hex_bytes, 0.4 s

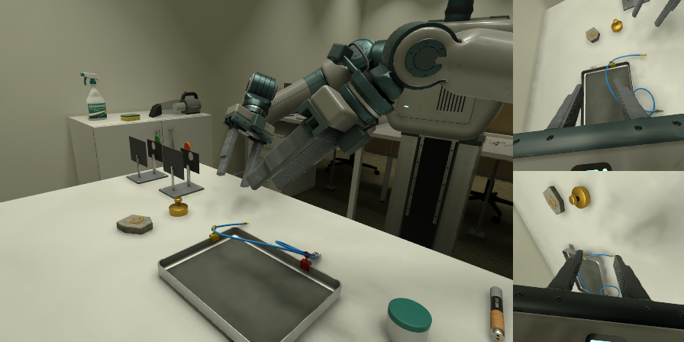R -46 249 696, -24 76 -60, 76 53 37, 61. L 26 167 455, -64 73 25, 61 28 74, 60. Camera 348, 1 32 95, 100 -3 0

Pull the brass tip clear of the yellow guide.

7D77786CE8007F980787080080080080080080088D
